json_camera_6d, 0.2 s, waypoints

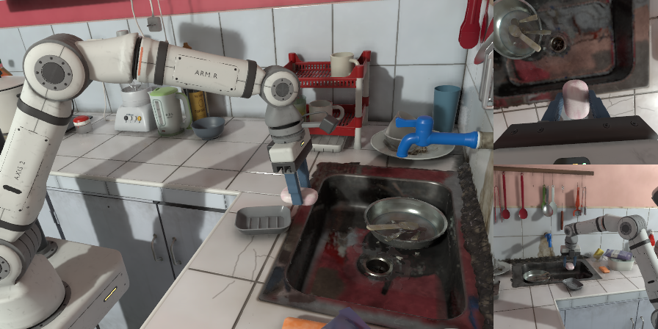R 112 56 802, 25 90 37, -41 44 -80, 46. Camera 622, -10 -89 -45
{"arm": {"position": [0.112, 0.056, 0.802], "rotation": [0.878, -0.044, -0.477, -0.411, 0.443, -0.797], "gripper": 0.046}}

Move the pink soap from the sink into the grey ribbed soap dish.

{"arm": {"position": [0.034, 0.051, 0.835], "rotation": [0.967, -0.207, -0.151, -0.044, 0.446, -0.894], "gripper": 0.036}}
